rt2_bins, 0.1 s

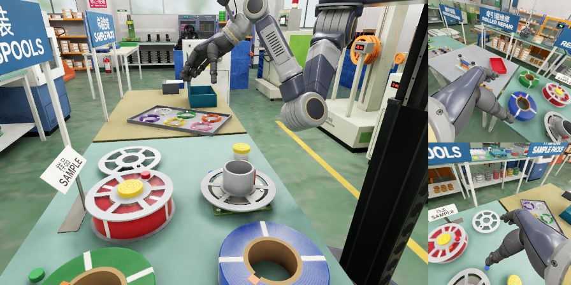R 489 -311 292, 45 22 -86, 39 -92 -3, 96, tips 15 -12 123, 21 106 124, 4 106 125, -13 107 122, -28 104 102. L 391 304 352, 39 -61 -69, -86 -50 -4, 96, tips 15 12 123, 21 -106 124, 4 -106 125, -13 -107 122, -28 -104 102. Base. Camera 782 351 428, -42 -80 -43, -89 46 0

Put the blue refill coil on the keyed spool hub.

0 128 128 128 128 128 128 0 128 128 128 128 128 128 128 128 128 128 128 128 128 128 128 128 128 128 128 128 128 0 128 128 128 128 128 128 128 128 128 128 128 128 128 128 128 145 115 137
